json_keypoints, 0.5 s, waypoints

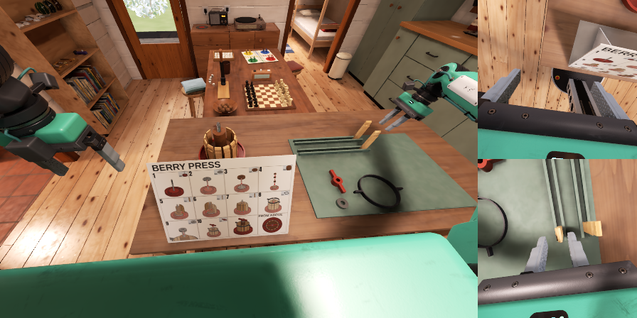R 612 -674 170, 0 35 -94, 100 -1 0, 32. L 349 297 337, 0 0 -100, 1 -100 0, 110. Base. Camera 129 -7 616, 61 -5 -79, -8 -100 0
{"right": {"points": [611.7, -716.0, 282.5, 586.0, -674.0, 170.0, 637.6, -674.6, 169.9]}, "left": {"points": [349.6, 297.5, 456.7, 350.3, 232.1, 336.9, 348.4, 362.1, 336.5]}, "base": [0.0, 0.0, 0.000]}

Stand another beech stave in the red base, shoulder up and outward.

{"right": {"points": [614.6, -712.6, 246.0, 593.9, -670.7, 133.5, 635.6, -670.8, 133.5]}, "left": {"points": [349.8, 297.5, 456.6, 350.4, 232.1, 336.9, 348.5, 362.1, 336.4]}}
